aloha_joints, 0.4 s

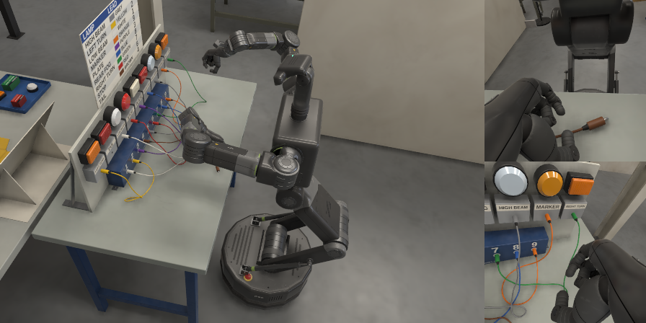R joints 132 73 -101 121 -103 86 -88, 448 -322 279, 21 27 -94, 78 -63 0, 11, tips 18 29 106, 18 66 107, 7 44 74, -10 40 66, -21 39 60. L joints 95 -2 -111 71 -41 92 100, 327 -25 35, -20 41 -89, 89 45 0, 12, tips 17 -27 106, 18 -66 107, 6 -43 74, -10 -40 66, -22 -39 59. Torso joints 278. Base. Camera 64 1138 1299, 8 -68 -73, -98 -20 8
[1.658, -0.027, -1.945, 1.242, -0.712, 1.600, 1.744, 0.13, 0.017, -0.027, 0.106, 0.018, -0.066, 0.107, 0.006, -0.043, 0.074, -0.010, -0.040, 0.066, -0.022, -0.039, 0.059, 2.301, 1.268, -1.766, 2.114, -1.799, 1.509, -1.534, 0.12, 0.018, 0.029, 0.106, 0.018, 0.066, 0.107, 0.007, 0.044, 0.074, -0.010, 0.040, 0.066, -0.021, 0.039, 0.060, 0.278, 0.000, 0.000, 0.000]

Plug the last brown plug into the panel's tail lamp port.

[1.653, 0.045, -1.966, 1.345, -0.733, 1.549, 1.753, 0.13, 0.017, -0.028, 0.106, 0.018, -0.066, 0.107, 0.006, -0.044, 0.074, -0.010, -0.040, 0.066, -0.021, -0.039, 0.059, 2.301, 1.267, -1.766, 2.115, -1.799, 1.509, -1.533, 0.12, 0.018, 0.028, 0.106, 0.018, 0.066, 0.107, 0.007, 0.044, 0.073, -0.010, 0.041, 0.066, -0.021, 0.039, 0.060, 0.278, 0.000, 0.000, 0.000]
